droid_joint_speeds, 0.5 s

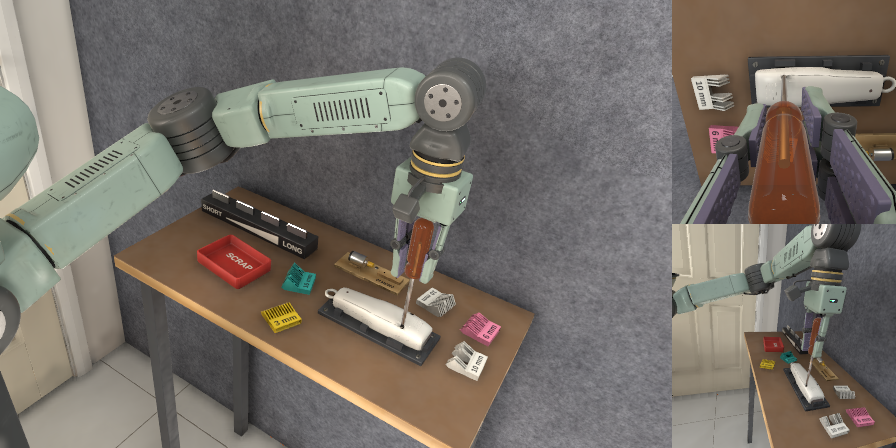R joints 22 108 74 77 76 108 99, 484 -499 957, 1 -1 -100, 38 93 0, 25. Torso joints 543. Camera -137 -468 1406, 83 12 -55, 20 -98 9

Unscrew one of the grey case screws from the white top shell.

[-0.03, 0.03, 0.07, 0.03, -0.05, -0.08, 0.71, 0.87, -0.001]
